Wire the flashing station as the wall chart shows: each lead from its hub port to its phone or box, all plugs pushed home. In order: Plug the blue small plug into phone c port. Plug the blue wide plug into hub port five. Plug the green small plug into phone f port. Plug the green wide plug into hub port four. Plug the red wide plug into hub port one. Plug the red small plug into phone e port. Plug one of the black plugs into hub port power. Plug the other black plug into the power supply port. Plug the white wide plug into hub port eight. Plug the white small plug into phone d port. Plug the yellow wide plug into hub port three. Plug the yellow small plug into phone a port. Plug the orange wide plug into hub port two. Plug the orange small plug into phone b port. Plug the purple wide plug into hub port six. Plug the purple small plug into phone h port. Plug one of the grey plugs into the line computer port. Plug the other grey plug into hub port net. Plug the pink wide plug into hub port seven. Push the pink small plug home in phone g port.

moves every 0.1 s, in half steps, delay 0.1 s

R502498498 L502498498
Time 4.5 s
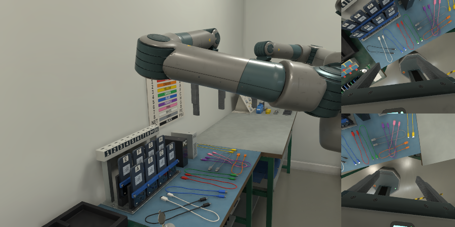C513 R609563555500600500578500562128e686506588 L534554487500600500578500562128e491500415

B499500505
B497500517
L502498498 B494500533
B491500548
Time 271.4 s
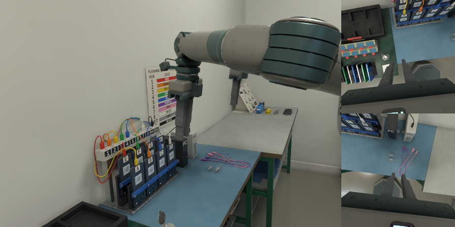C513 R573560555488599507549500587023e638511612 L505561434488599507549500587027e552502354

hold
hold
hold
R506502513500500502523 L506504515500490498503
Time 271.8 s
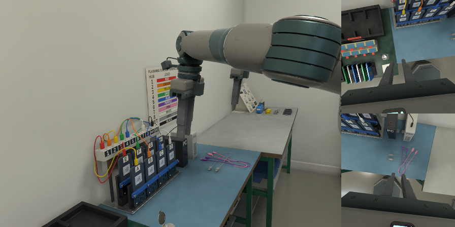C513 R574560555488599506549500587023e639511612 L505560434488599507549500587027e552502354

R515508532503498506500 L516510536497478494500
R524518563505498509500 L527522571496458488500
R532526590506496513500 L534534600493438483500
R538532612508496515500 L542544625495424479500e441472627
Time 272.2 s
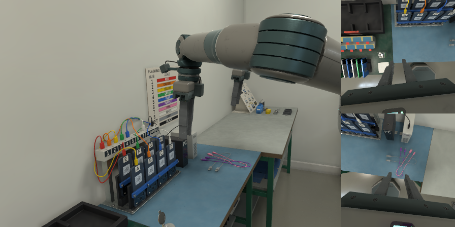C513 R576562561484598508548500587046e643512615 L508563442492600504534499594030e549500359

R541536621509496517500 L546550637496414474500e442478637
R544538625509496517500 L549552644502412473500e450490633
R544536625511496517500 L547552646504410475500e457504624
R544536625511496517500 L547552648508410474500e465514613
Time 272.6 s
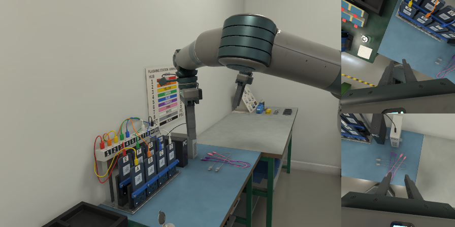C513 R584570585473596513546501589046e669520626 L516573469508600501477500597030e537496387

R544536625511496519500 L546550651512408476500e471522600
R544536625509496519500 L542550651517408477500e477526587
R543536623509496519500 L540550654521408480500e481526576
R541532617509496517500 L538550654524410482500
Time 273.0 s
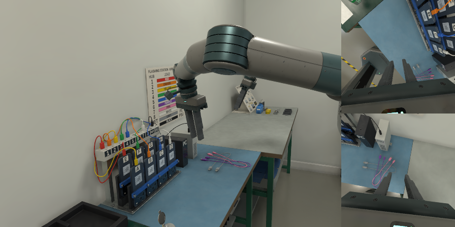C513 R590575605464592517544501590046e688525628 L522581492517598513435501576030e533498400

R537530608510496515500 L536548654526410486500
R529522584508498513500 L532548653527410490500
R521516559505498509500 L529546647527412492500e502490591
R513506530 L524538628526424496500e511470597
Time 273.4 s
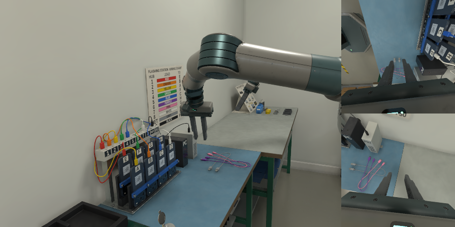C513 R596581624455587520541500591046e709529627 L529592522509593536403500525030e531501417

R506502513 L519530606522436499500e517462597
L516526589520446501500e518472592
L513524583519450503500e515492585
L515524581519450503500e505530574
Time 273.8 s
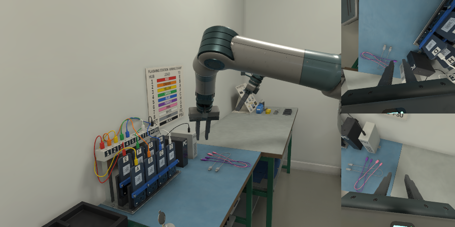C513 R597582626455587520541500591046e711529627 L531597538496589546400500492030e533496430

L515524581517450503500e496568563
L513522581517450505500e491600558
L513528595520440509500e501624585
L514536613522426513500
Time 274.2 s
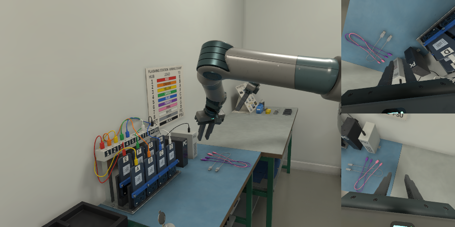C513 R596582626455587520541500591046e711529627 L534602553480584550407500463030e534505442

L518542627523416517500
Re498502500 L518546629521414519500e588610689
L519558608519428517500e602588676
L516574578515446516500e596586637
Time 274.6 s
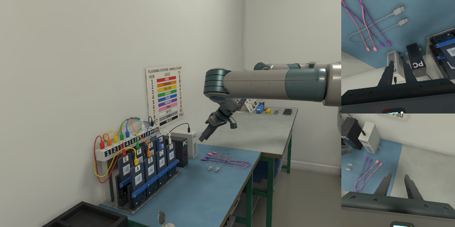C513 R597582626455587520541500591046e711529627 L537612577448575540438500421030e545529475

L509586543510466511500e575584590
L503598518e553586552
L499584504503494504500
L500566500
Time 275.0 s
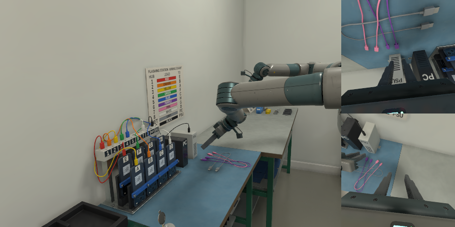C513 R596582626455587520541500591046e710529627 L538628583439571535451500413030e556542487

L500538498
hold
hold
hold
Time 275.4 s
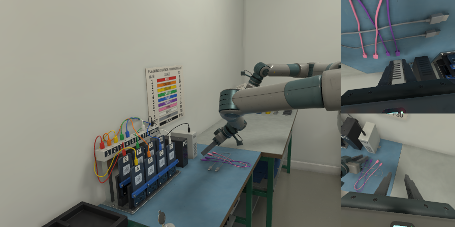C513 R596582626455587520541500591046e710529627 L538633583439571535451500413030e557546487

hold
hold
hold
R499496494 L499498496
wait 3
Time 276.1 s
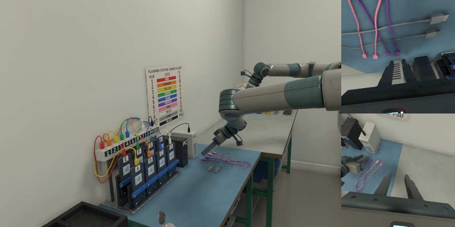C513 R596582625455587520541500591046e710529627 L538633583439571535450500413030e557546487

hold
L501504496500498500500
L501512496
L503524493500496500500
L503530493500496500500
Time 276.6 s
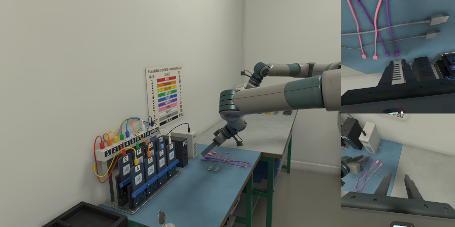C513 R596582625455587520541500591046e710529627 L538634583438571535451500413030e557547487

L503530495500496500500
L501526496
L502520498
L500514498
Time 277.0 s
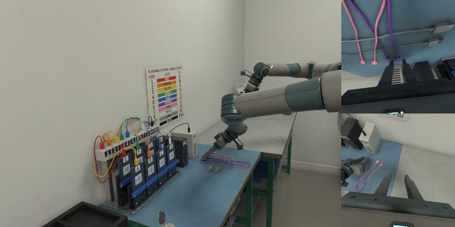C513 R596582625455587520541500591046e710529627 L539640583438571533453500412030e559551488

hold
hold
hold
L499498496500500500470
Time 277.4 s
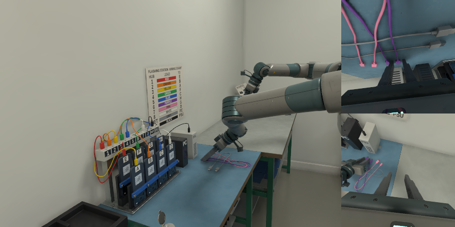C513 R596582625455587520541500591046e710529627 L539642583438571533453500412030e560553488

hold
hold
hold
hold
hold
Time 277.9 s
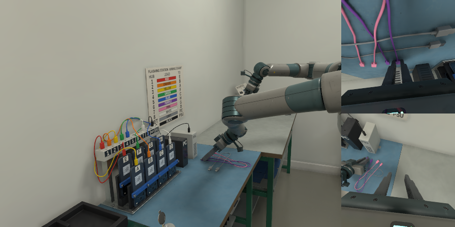C513 R596582625455587520541500591046e710529627 L538642582438571533453500412016e560553488

L502488498
L502476498
L502452498
L502432498e486452498
L504414497500510498500e472434488
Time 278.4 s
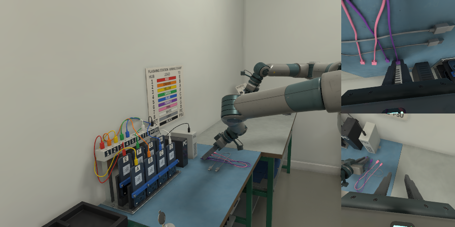C513 R596582625455587520541500591046e710529627 L539637582438571533453500412016e558548488

L509408495495522495500e462422476
L517416493490544487500e446418450
L527426490485564482500e439414433
Re496496501 L532440487481578481500e443414432
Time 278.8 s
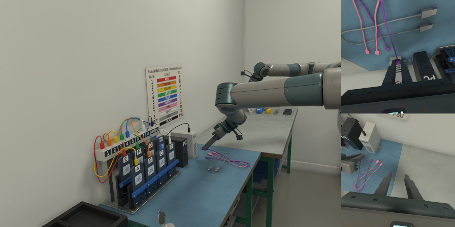C513 R596582625455587520541500591046e710529627 L540623582447575540439499421016e549534480

L536450482479582483500e461410445
L536456482477580485500e475418457
L531460481478576487500e485434470
L529460481478572489500e488462476
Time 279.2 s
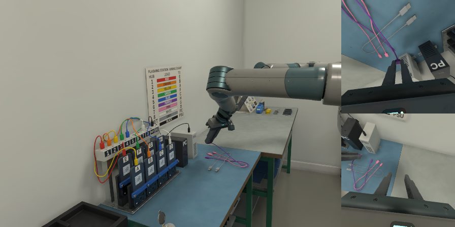C513 R596581625455587520541500591046e710529627 L546614579476584548409498458016e544519472

L527460482479572493500e491482483
L527462480477572495500e494502489
L527460478477574497500e495526497
L530458473474580502500e501542508
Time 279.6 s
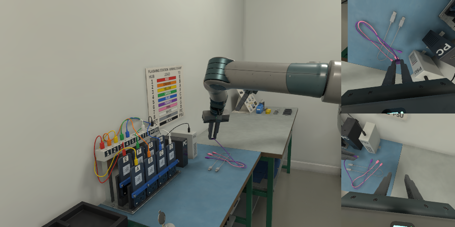C513 R596582625455587520541500591046e710528627 L550609577496590543400498494016e542516469

L529454467471590507500e512532524
L529450463470598513500
L527446463470602517500
L525446464473602520500
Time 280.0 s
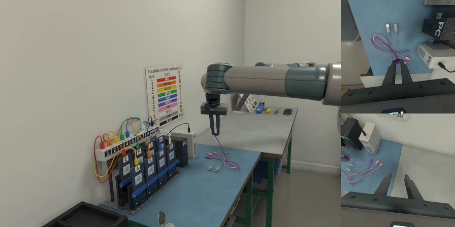C513 R596581625455587520541500591046e710529627 L555600571511597522414498551016e544519473

L521444464476602526500
L517444467480602529500
L515442469485602533500
L514444472489602534500
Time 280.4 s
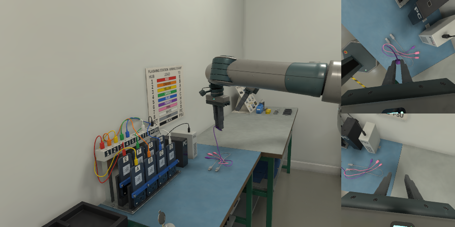C513 R596582625455587520541500591046e710529627 L558592566505600505453498588016e549513478

L512442474495602533500
L513442478501602534500e501440480
L515442479505602534500e492440465
R498500490502498502500 L518442483511600531500
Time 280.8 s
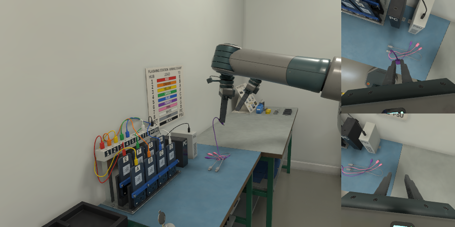C513 R596582625455587520541500591046e710529627 L561582563486599504514498599016e550503477

R495504481503496504500 L520440485515600528500
R487514455503486506500 L521430489518592524500
R476526425504474510500 L521418489517582520500
R465538392504464515500 L517394491514560514500
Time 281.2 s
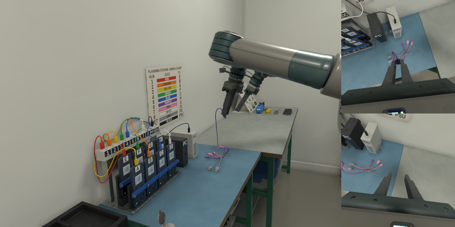C513 R595583621452585519537500593046e710530627 L564570560476594526572499569016e545493464

R457548369505456519500 L511370494509538509500
R453552357503450520500 L506348497e517430467
R453554352501448522500 L504338497e529422479
R455552353499448522500 L502338498500502500500e534424487
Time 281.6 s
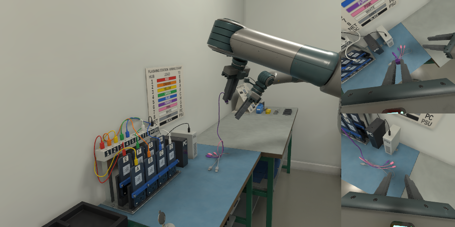C513 R587592599440579507511500599046e705536628 L566548560479591536586500551016e547481457

R460550359499452520500 L502344498
R467540382499460516500 L501370496
R476528413498470512500 L501404496
R486516448 L501444496
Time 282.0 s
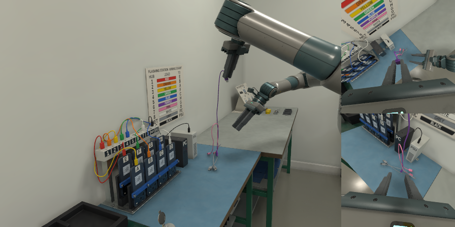C513 R581600578432573491486500599046e700542627 L566525560479591536586500551016e551472455

R494506475499492504500 L502474498
L502490498
hold
hold
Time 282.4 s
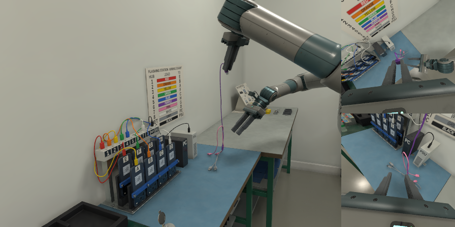C513 R579602572431570485479500598046e697545627 L566518560479591536586500551016e553470455

hold
hold
hold
hold
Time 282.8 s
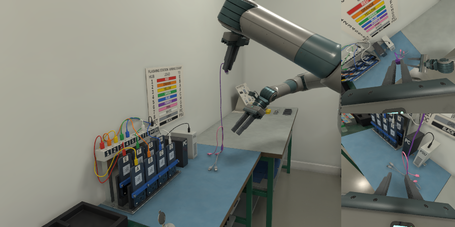C513 R579602572431570485479500598046e698545627 L566518560479591536586500551016e553470455

hold
hold
L501496496
R506496501e500490500 L501488496
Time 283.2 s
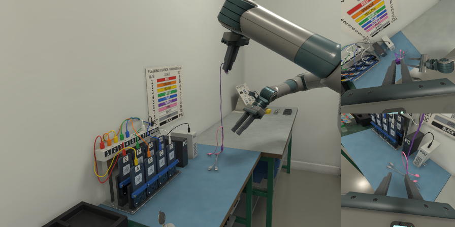C513 R579602572431570485479500598046e698545627 L566518560479591536586500551016e553470455

R513492506 L501476496
R526486512 L501456496
R537482518 L501440496
R544478521 L501426496
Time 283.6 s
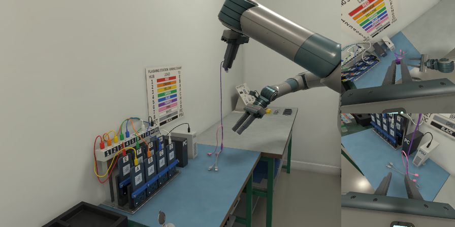C513 R581601574430570485479500598046e700543627 L566514560479591536586500551016e554468455

R544478523 L502418498
R537480518 L502412498
R526486514 L501414496
L499412496e536464509
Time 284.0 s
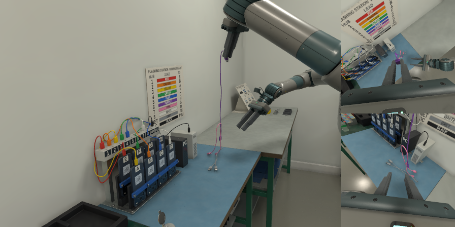C513 R589597578430570485479500598046e711538627 L566499560479591536586500551016e560462457

R506496499 L499414496
L499416496
L501424496
L503440495
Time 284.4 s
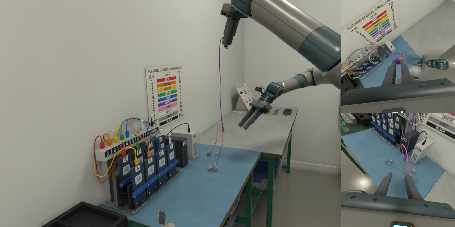C513 R590597579430570485479500598046e712538626 L566486560479591536586499551016e565457458

L501456496
L501476496
hold
hold
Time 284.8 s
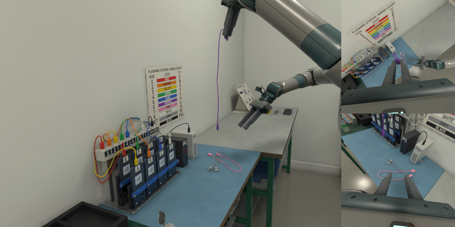C513 R590597579431570485479500598046e712538626 L566478560479591536586500551016e569454459

hold
hold
hold
hold
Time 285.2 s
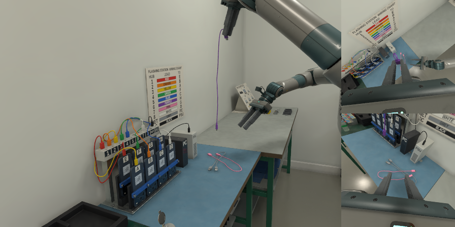C513 R590597579431570485479500598046e712538626 L566478560479591536586500551016e569454459

hold
hold
hold
hold
